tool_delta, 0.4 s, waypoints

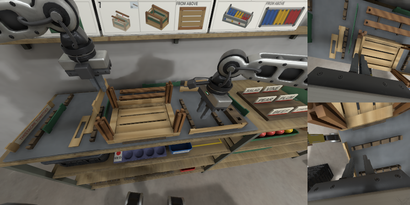R 198 327 271, -6 100 0, -12 -1 99, 26. L -185 218 295, -2 99 16, 99 0 13, 5. Base. Camera 426, 0 70 71, 100 0 0

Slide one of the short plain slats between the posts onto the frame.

R423457522500494500503 L500500500500501500495 B500500500
